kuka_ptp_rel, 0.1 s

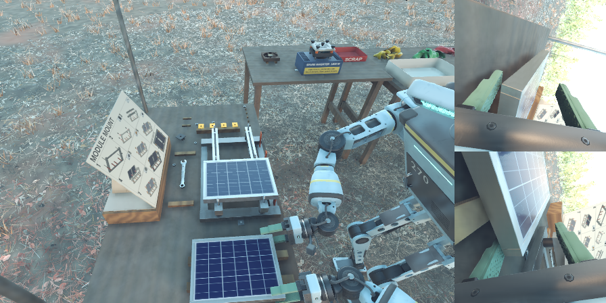R joints 103 -4 -104 69 0 -74 14, 679 72 853, 96 -2 -27, 27 0 96, 69. L joints 89 48 -84 100 -13 -52 4, 682 257 853, 96 0 -27, 27 0 96, 76. Torso joints 379. Base. Camera 841 470 1643, -5 -73 -69, -100 8 0

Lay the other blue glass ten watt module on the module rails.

R: PTP_REL {A1 0.03, A2 0.04, A3 0.03, A4 0.10, A5 0.02, A6 -0.06, A7 -0.04}
R: GRIP(29.1)
L: PTP_REL {A1 0.07, A2 -0.04, A3 0.01, A4 -0.03, A5 0.10, A6 0.01, A7 -0.07}
L: GRIP(36.4)
